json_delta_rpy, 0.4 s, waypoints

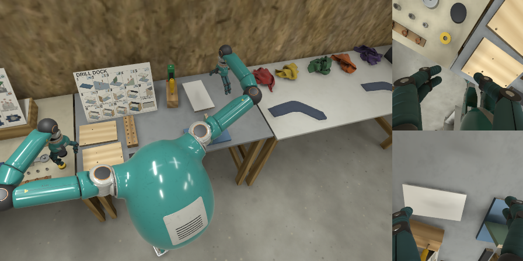R 413 -577 171, 0 1 -100, -100 -3 0, 126, tips 0 -90 136, 12 89 137, -12 89 137. L 360 340 143, -1 0 -100, 25 -97 0, 60, tips 0 39 145, 12 -38 146, -12 -38 146. Base. Camera -441 186 1235, 47 -35 -81, -52 -85 7

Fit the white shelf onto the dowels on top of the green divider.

{"right": {"position": {"x": 49.5, "y": -14.7, "z": -17.3}, "rotation": {"roll": -0.5, "pitch": 0.0, "yaw": -27.9}, "index": {"index_x": 0.0, "index_y": -0.2, "index_z": -0.7}, "middle": {"middle_x": 0.0, "middle_y": 0.1, "middle_z": -0.1}}, "left": {"position": {"x": 0.1, "y": 0.0, "z": -0.1}, "thumb": {"thumb_x": 0.0, "thumb_y": 0.3, "thumb_z": 0.0}, "index": {"index_x": 0.0, "index_y": -0.3, "index_z": 0.0}, "middle": {"middle_x": 0.0, "middle_y": -0.3, "middle_z": 0.0}}, "base": {"forward": -0.3, "left": 0.0, "turn_left": 0.0}}
